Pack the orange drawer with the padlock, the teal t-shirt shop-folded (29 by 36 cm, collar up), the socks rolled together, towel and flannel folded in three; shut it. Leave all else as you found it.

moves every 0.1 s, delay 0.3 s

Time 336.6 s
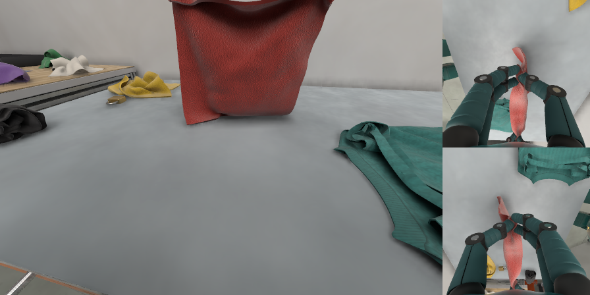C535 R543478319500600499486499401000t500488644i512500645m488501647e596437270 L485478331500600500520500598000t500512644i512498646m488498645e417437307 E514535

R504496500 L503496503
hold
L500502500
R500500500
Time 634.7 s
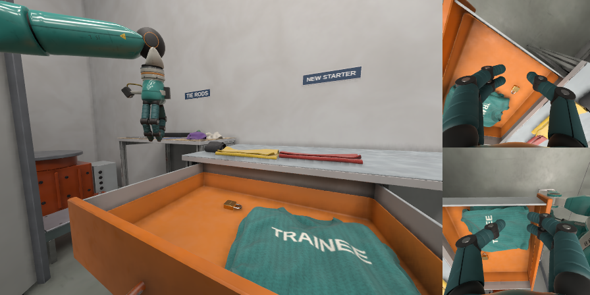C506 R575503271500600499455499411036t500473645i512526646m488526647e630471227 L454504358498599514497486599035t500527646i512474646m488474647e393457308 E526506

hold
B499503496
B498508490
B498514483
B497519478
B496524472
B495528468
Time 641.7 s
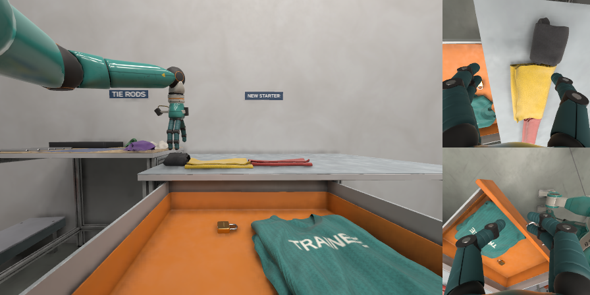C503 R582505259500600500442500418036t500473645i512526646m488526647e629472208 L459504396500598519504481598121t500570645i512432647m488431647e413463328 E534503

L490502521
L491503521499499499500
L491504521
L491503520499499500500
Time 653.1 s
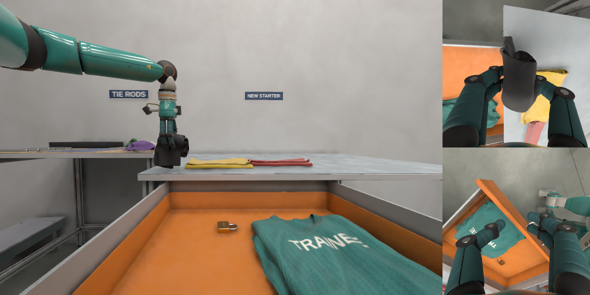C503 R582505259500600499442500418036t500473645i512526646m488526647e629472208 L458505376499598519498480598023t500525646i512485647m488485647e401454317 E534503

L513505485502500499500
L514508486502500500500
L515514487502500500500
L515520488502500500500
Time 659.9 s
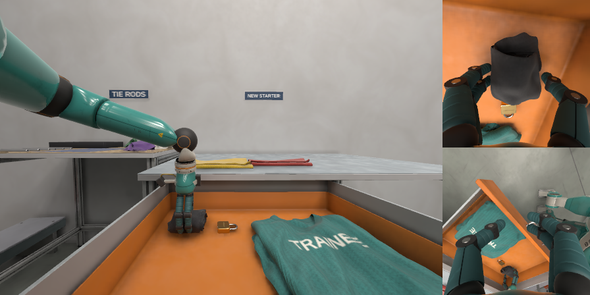C503 R582505259500600499442500418036t500473645i512526646m488526647e629472208 L475561356500599512498488599092t500556646i512447647m488448648e408477326 E534503

hold
hold
hold
hold
hold
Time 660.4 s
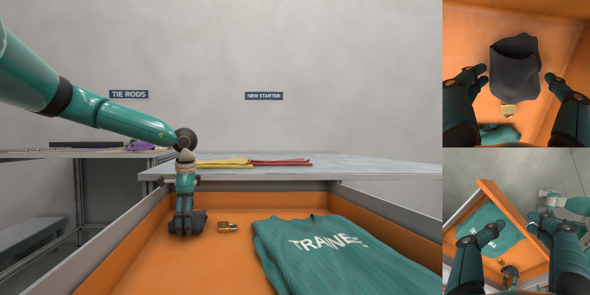C503 R582505259500600499442500418036t500473645i512526646m488526647e629472208 L475561356500599512498488599098t500558646i512443646m488443647e408477326 E534503

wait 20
L500496499501500500500
L500491499503500500500
L500484499504501500500
L500480498504501500500
L500477497504500501500
L501475496504500501500
L501475494
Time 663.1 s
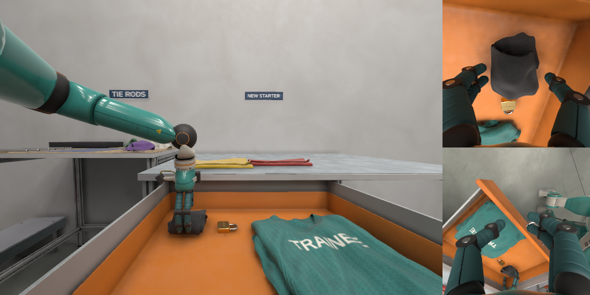C503 R582505259500600499442500418036t500473645i512526646m488526647e629472208 L475554356500598517499483598098t500558646i512443646m488443647e407473325 E534503

L501477492
L502478490499500500500
L503478487498500500500
L502479485498500500500
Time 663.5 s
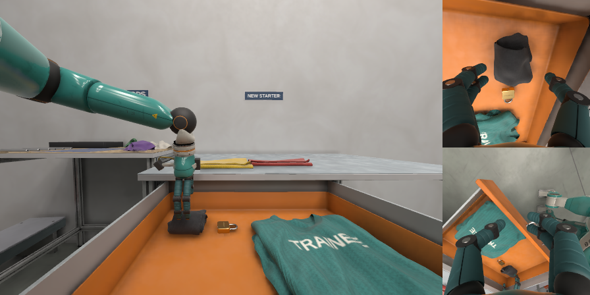C503 R582505259500600499442500418036t500473645i512526646m488526647e629472208 L476545354499598521499479598098t500558646i512443646m488443647e405467324 E534503

L502480484498500500500
L503480483498500500500
L504481482498500500500
L504481483497498500500
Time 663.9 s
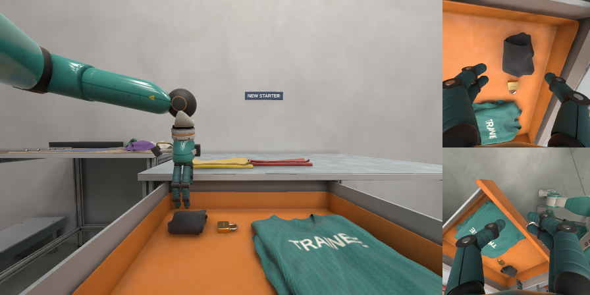C503 R582505259500600499442500418036t500473645i512526646m488526647e629472208 L477535348500598519499481598098t500558646i512443646m488443647e404463322 E534503

L504482483497496500500
L504483483497495500500
L505483482497495500500
L506483482497495499500
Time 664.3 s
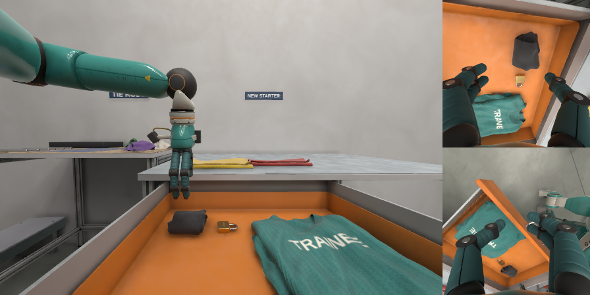C503 R582505259500600499442500418036t500473645i512526646m488526647e629472208 L478526340500599516496484599098t500558646i512443646m488443647e405461322 E534503

L506484482497494499500
L506485481497494499500e506496503
L507485481496494500500e508499506
L507486482497495500500
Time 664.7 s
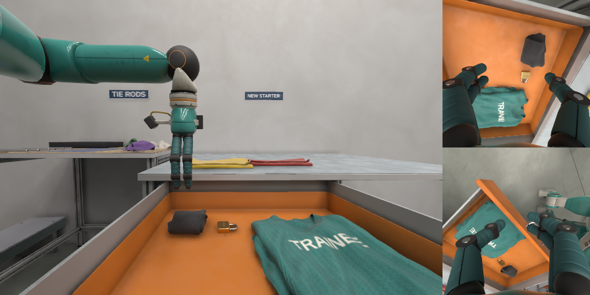C503 R582505259500600499442500418036t500473645i512526646m488526647e629472208 L481519332500599512488488599098t500558646i512443646m488443647e406460323 E534503

L507489483497495499500
L505491487498496499500
L504494491498498500500
L502497495499499500500
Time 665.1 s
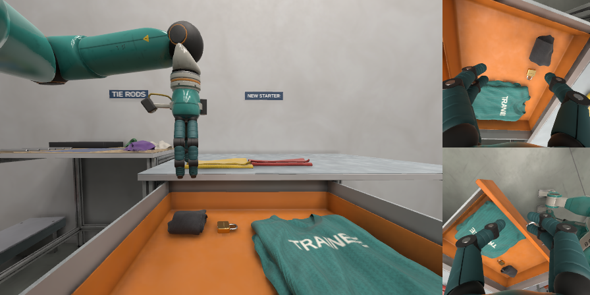C503 R582505259500600499442500418036t500473645i512526646m488526647e629472208 L484512324499600507480493598098t500558646i512443646m488443647e410460325 E534503

hold
hold
hold
L504504501499501500500
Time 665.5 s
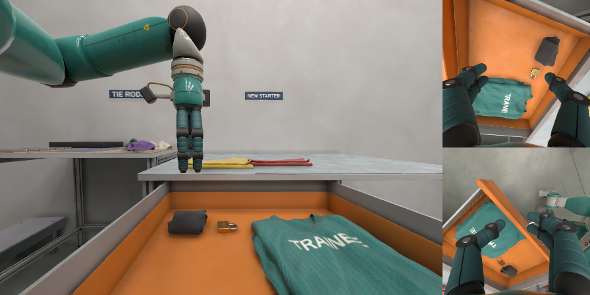C503 R582505259500600499442500418036t500473645i512526646m488526647e629472208 L485510320500600505477495597098t500558646i512443646m488443647e411460326 E534503

L509509502499502500500
L514515503499503500500
L518518503499504500500
L520521504499505500500
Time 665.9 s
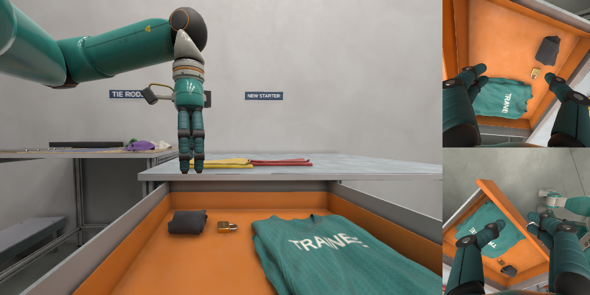C503 R582505259500600499442500418036t500473645i512526646m488526647e629472208 L488513321500600504479496598098t500558646i512443646m488443647e413462328 E534503

L520524505499505500500
L520525504499505500500
L519525504499505500500
L518525504499505500500
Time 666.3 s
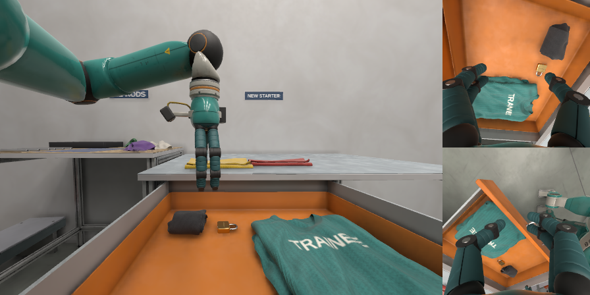C503 R582505259500600499442500418036t500473645i512526646m488526647e629472208 L495521322500600503485497599098t500558646i512443646m488443647e422471333 E534503

L517526504499505499500
L516527504499505499500
L515527504499505500500
L515527503499504500500e513514502
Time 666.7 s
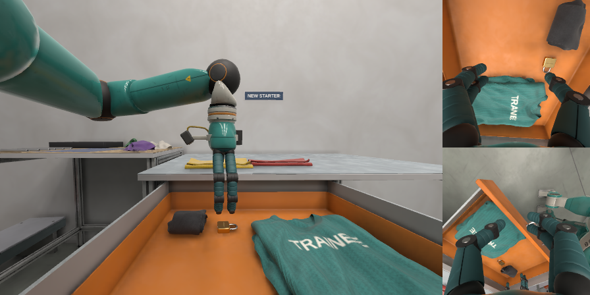C503 R582505259500600499442500418036t500473645i512526646m488526647e629472208 L503533324500600501493499600098t500558646i512443646m488443647e430480336 E534503

L514528503500504499500
L513529503500504499500
L511529503500503500500
L510528503500503500500
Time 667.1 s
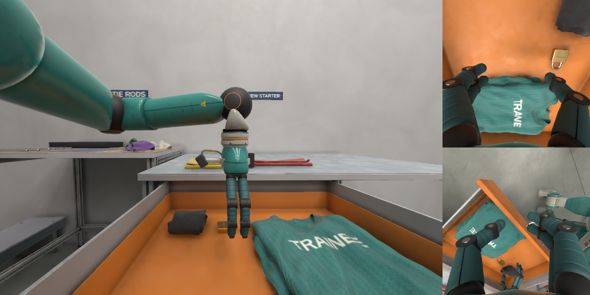C503 R582505259500600500442500418036t500473645i512526646m488526647e629472208 L510545325500600499500501600098t500558646i512443646m488443647e435487337 E534503

L509526502500503500500
L507520502501502499500
L504514502501502499500
L502507501
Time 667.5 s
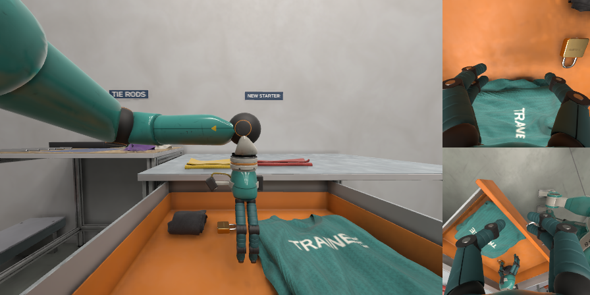C503 R582505259500600499442500418036t500473645i512526646m488526647e629472208 L515559326499600499505501600098t500558646i512443646m488443647e440494336 E534503

L501502500500500500500
hold
hold
hold
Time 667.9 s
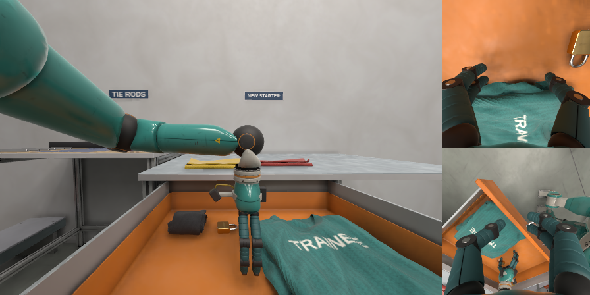C503 R582505259500600500442500418036t500473645i512526646m488526647e629472208 L515561327500600500506500600098t500558646i512443646m488443647e441497336 E534503

L500501500
L501503500
L501504500
L501504500
L501504500
L501504500
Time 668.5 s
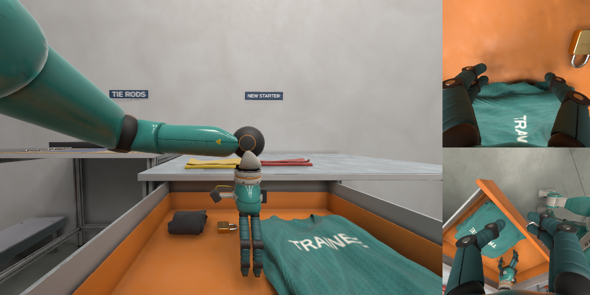C503 R582505259500600499442500418036t500473645i512526646m488526647e629472207 L516563327500600500506500600098t500558646i512443646m488443647e441497335 E534503

L501504500
L501504500
L501504500
L500503500
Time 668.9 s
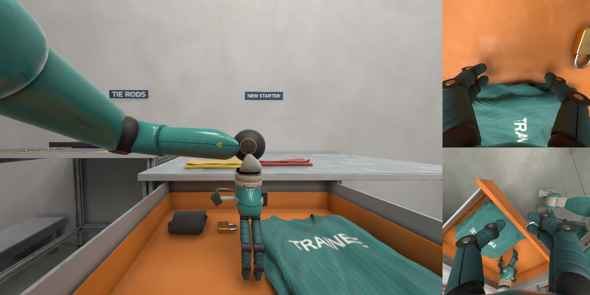C503 R582505259500600499442500418036t500473645i512526646m488526647e629472207 L516564327500600500506500600098t500558646i512443646m488443647e442498335 E534503

hold
hold
hold
L501500501
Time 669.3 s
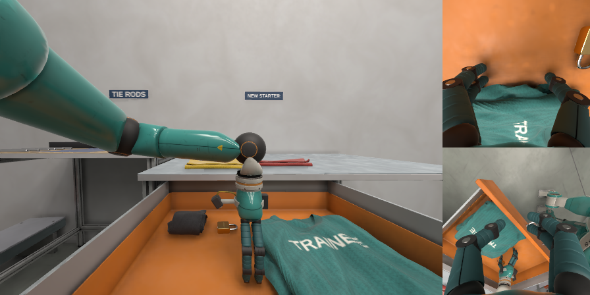C503 R582505259500600499442500418036t500473645i512526646m488526647e629472207 L516565327500600500506500600098t500558646i512443646m488443647e442499335 E534503

L502500501
L503500500
L504500500
L505500500
L506500500
L506500500
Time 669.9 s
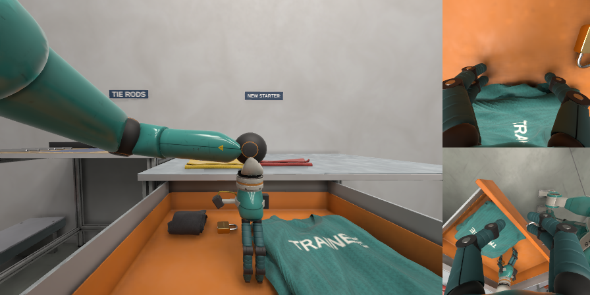C503 R582505259500600499442500418036t500473645i512526646m488526647e629472207 L518565327500600500506500600098t500558646i512443646m488443647e443499335 E534503

L505500501500500499500
L505500501
L506500500
L506500500
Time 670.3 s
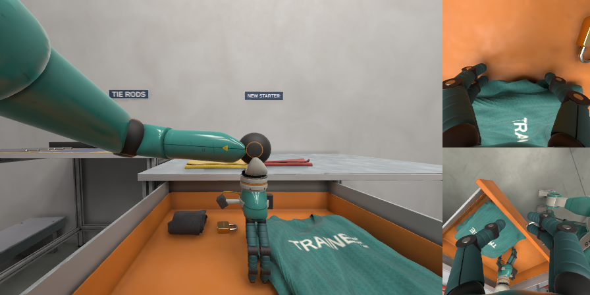C503 R582505259500600499442500418036t500473645i512526646m488526647e629472207 L520565327500600500506500600098t500558646i512443646m488443647e445500335 E534503

L506500500
L506500501
L505500501
L505500500
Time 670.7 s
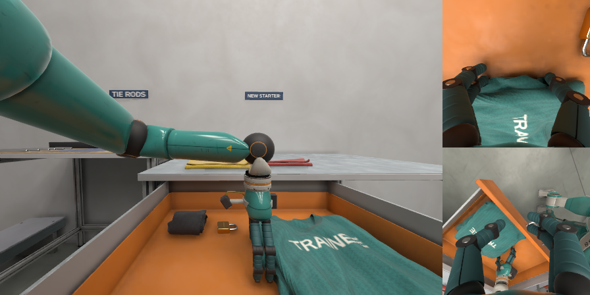C503 R582505259500600499442500418036t500473645i512526646m488526647e629472208 L522565327500600500506500600098t500558646i512443646m488443647e448500335 E534503

L505500500
L504500500
hold
hold
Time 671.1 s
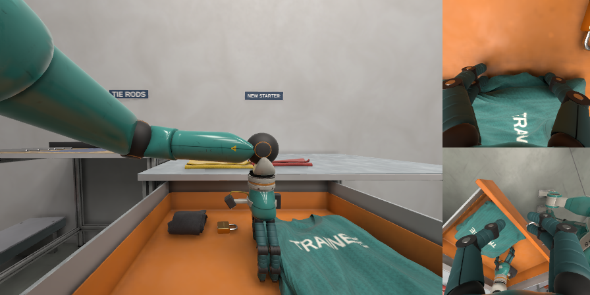C503 R582505259500600499442500418036t500473645i512526646m488526647e629472208 L525565327500600500506500600098t500558646i512443646m488443647e450501335 E534503

L502500500
L504500500
hold
L502500501
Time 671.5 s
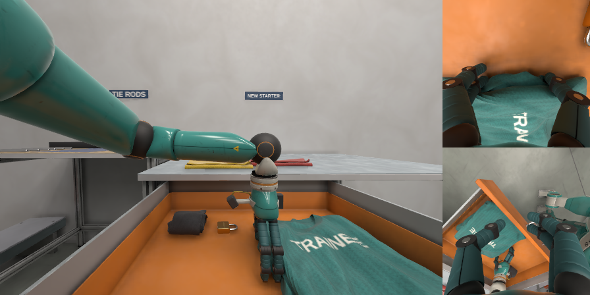C503 R582505259500600499442500418036t500473645i512526646m488526647e629472208 L526565327500600500506500600098t500558646i512443646m488443647e451501335 E534503

hold
L500500500
hold
L499499500
